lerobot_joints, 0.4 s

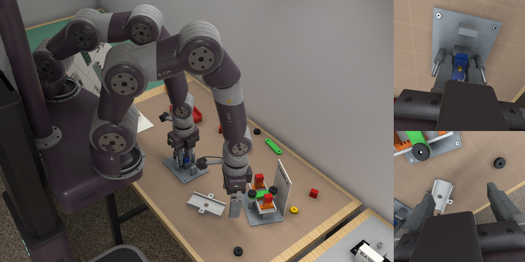R joints 34 15 44 107 0 14 -2, 306 -353 111, -1 1 -100, -52 -85 0, 94. L joints -43 50 19 97 0 14 -47, 340 -75 33, 0 0 -100, -100 -1 0, 26. Torso joints 822. Base. Camera -235 -892 1001, 47 60 -65, 80 -60 1
{"right_j1.pos": 33.6, "right_j2.pos": 15.2, "right_j3.pos": 44.1, "right_j4.pos": 106.8, "right_j5.pos": 0.2, "right_j6.pos": 14.3, "right_j7.pos": -2.3, "right_grip.pos": 100, "left_j1.pos": -43.2, "left_j2.pos": 50.0, "left_j3.pos": 19.2, "left_j4.pos": 96.8, "left_j5.pos": 0.4, "left_j6.pos": 13.9, "left_j7.pos": -46.9, "left_grip.pos": 27, "t1.pos": 822.1, "forward.pos": 0.0, "left.pos": 0.0, "turn_left.pos": 0.0}

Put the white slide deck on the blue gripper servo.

{"right_j1.pos": 33.6, "right_j2.pos": 15.2, "right_j3.pos": 44.1, "right_j4.pos": 106.8, "right_j5.pos": 0.2, "right_j6.pos": 14.3, "right_j7.pos": -2.3, "right_grip.pos": 100, "left_j1.pos": -43.1, "left_j2.pos": 48.2, "left_j3.pos": 19.0, "left_j4.pos": 97.9, "left_j5.pos": 0.6, "left_j6.pos": 14.9, "left_j7.pos": -47.2, "left_grip.pos": 36, "t1.pos": 822.1, "forward.pos": 0.1, "left.pos": 0.1, "turn_left.pos": 0.0}
